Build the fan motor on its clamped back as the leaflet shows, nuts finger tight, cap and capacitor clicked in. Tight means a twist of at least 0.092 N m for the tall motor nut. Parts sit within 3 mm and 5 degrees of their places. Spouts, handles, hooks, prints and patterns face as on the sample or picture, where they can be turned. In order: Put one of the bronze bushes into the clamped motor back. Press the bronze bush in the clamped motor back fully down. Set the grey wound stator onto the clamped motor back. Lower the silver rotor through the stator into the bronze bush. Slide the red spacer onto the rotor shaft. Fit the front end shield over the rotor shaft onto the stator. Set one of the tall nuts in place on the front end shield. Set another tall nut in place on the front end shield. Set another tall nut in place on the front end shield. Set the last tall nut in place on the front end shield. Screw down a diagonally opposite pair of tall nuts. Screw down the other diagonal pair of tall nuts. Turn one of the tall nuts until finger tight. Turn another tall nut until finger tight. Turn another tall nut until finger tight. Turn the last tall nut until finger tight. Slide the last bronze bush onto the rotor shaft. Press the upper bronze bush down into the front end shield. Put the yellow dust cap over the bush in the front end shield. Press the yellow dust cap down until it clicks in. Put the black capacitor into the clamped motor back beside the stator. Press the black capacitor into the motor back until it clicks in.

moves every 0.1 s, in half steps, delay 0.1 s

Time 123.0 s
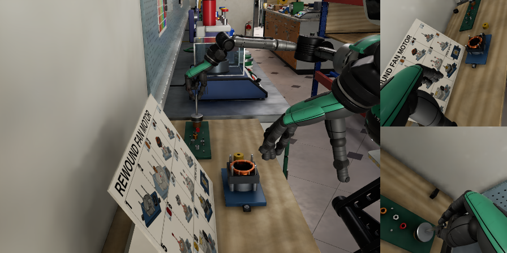C522 R505591543500600501400500506000t515538624i516555625m506544570r490540562l479540556e610554563 L547566370500600500569500428096t515512623i521394624m504394625r487393622l472396602e627553311

hold
Rm500500497r500501497l500501498
R500492500
R500484500m500500497r500501498l500501498
R500476500
R502472498t502511496m500500497r500501498l500501498
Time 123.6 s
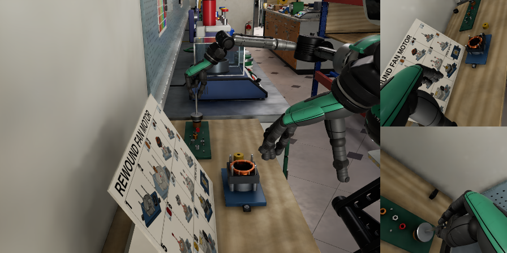C522 R505590543500600501400500506000t515538624i516555625m506544566r490541558l478541553e610553563 L547566370500600500569500428096t515512623i521394624m504394625r487393622l472396602e627553311

R502470498
R502472500
R500480500m500501499r499502499
hold
hold
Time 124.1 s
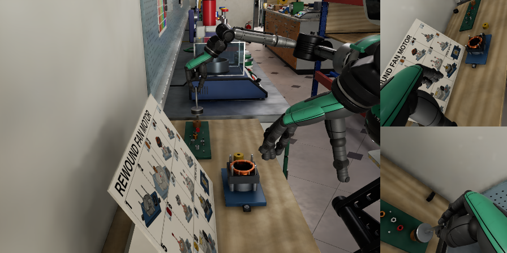C522 R505584543500600501400500506000t515538624i516555625m506544563r490542556l478542551e610552562 L547566370500600500569500428096t515512623i521394624m504394625r487393622l472396602e627553311

hold
R504492498
R503486494
R504482485
R509482473
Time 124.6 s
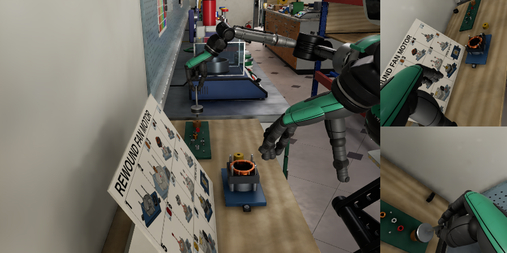C522 R505582543500600501400500506000t515538624i516555625m506545562r490543555l478542551e609552562 L547566370500600500569500428096t515512623i521394624m504394625r487393622l472396602e627553311

R513482458e500488500
R517482443
R521484427498500500500
R525490414
R528492404500500500500
